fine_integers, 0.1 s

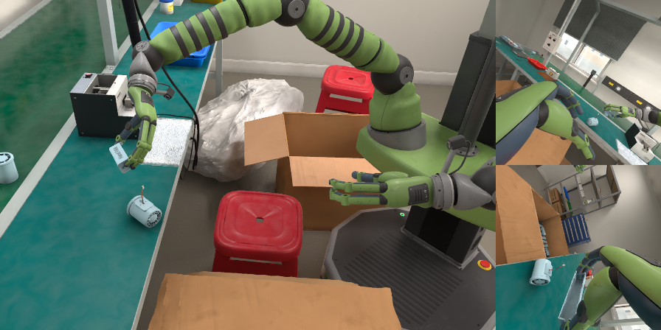R 847 -416 141, 66 7 -75, 17 96 23, 91, tips 15 -12 143, 22 94 144, 6 94 143. L 609 18 215, 10 -92 -38, -98 -4 -17, 64, tips 15 2 145, 23 -76 144, 6 -76 144. Camera 1215 375 749, -55 -58 -60, -74 67 4
84693,-41578,14056,3102,24047,2090,9121,1471,-1206,14350,2225,9424,14367,638,9407,14348,60909,1789,21459,14734,-15894,11714,6352,1523,215,14500,2308,-7634,14391,602,-7641,14376

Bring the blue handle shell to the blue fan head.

79907,-37151,16645,2854,25383,4271,7655,1807,2408,14464,2117,7069,14183,602,8156,14189,63079,-955,22612,12355,-15990,11551,5249,1526,-601,14598,2308,-7249,14340,602,-7356,14326
